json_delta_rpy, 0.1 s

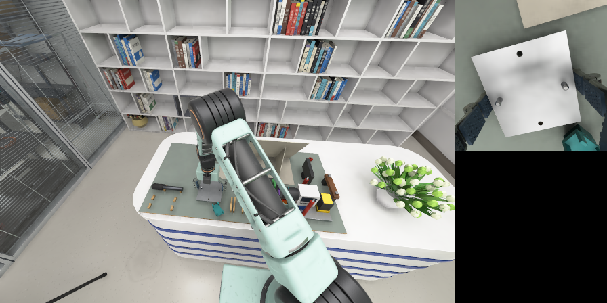R 463 280 19, 0 1 -100, 0 -100 -1, 119. Base. Camera 0 144 787, 69 7 -72, 11 -99 0

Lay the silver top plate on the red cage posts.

{"arm": {"position": {"x": 0.0, "y": 0.0, "z": 12.0}, "grip": 0.78}}
